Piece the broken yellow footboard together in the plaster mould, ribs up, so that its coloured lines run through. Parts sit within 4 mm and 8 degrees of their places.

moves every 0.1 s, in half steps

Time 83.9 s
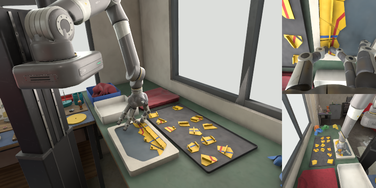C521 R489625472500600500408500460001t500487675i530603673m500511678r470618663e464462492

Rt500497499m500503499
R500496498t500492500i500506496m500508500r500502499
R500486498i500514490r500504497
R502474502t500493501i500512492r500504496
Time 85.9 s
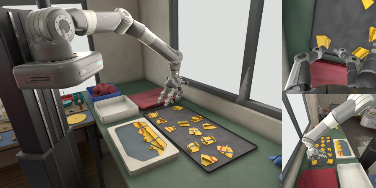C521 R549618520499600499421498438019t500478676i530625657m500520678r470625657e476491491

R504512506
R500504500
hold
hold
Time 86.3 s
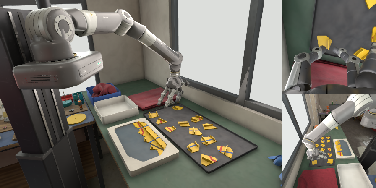C521 R550620520500600500422500438019t500478676i530625657m500520678r470625657e477492491

R500500500
hold
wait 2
R500520498500498500500t500504500m500495500
R498538498
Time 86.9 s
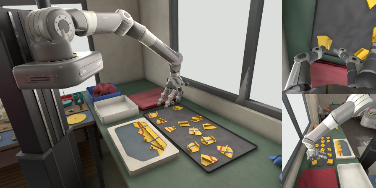C521 R550621520500600500422500438019t500478676i530625657m500520678r470625657e477493491

R498540498t500504500
R500530502t500504500m500495500
R500520500t500504500m500495500
R500510500t500504500
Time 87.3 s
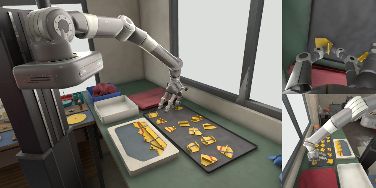C521 R550629520500600499422499437009t500482676i530625657m500515678r470625657e478499490

Rt500504500m500495500
R498502498t500504500m500495500
Rt500504500m500495500
Rt500502499i500499501m500495498
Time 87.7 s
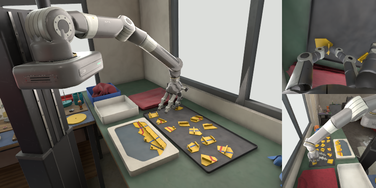C521 R550629520500600500422500437001t500486676i530625657m500510678r470625657e478499490

Rt500508496i500495505m500486493r500494505
Rt500514493i500493506m500477488r500493506
R500492500t500516492i500493506m500476486r500493506
R498474498500498500500t500516493i500490508m500476487r500492506
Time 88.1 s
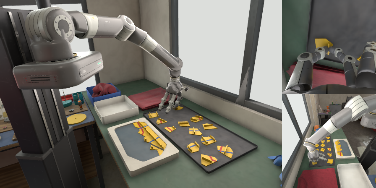C521 R550629520500600500422500437000t500487675i530617664m500508677r470619662e478499490

R495450488500486500500i500493505r500492506
R491434474500470500500i500494504r500492506
R477440439500452500500r500492505
R463456406500438500500i500496503r500492505
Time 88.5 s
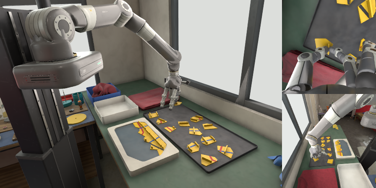C521 R546616510501600500443501418000t500487675i530609669m500508677r470608669e477482490

R454478388498428502500i500495503r500492505
R452492384498420502500r500492505
R454500384498418502500i500499500r500493504
R454500384498416502500i500498501
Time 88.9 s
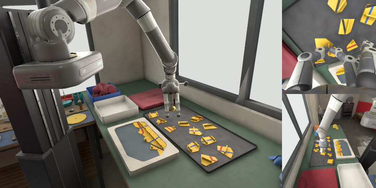C521 R536614485501600500501500400000t500487675i530605672m500508677r470600675e484461479

R454500384498416502500i500497501
R454500382500416502500i500495502r500498501
R452500384500418502500
R452498386498418502500i500495502
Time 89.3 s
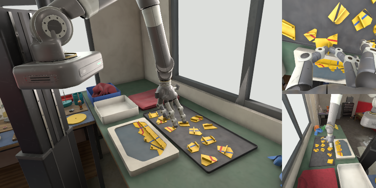C521 R525614459501600500562500422000t500487675i530600674m500508677r470598675e498450456

R454498386498418502500i500495502
R454500386500418502500
R454502384500420502500
R454500382500418502500
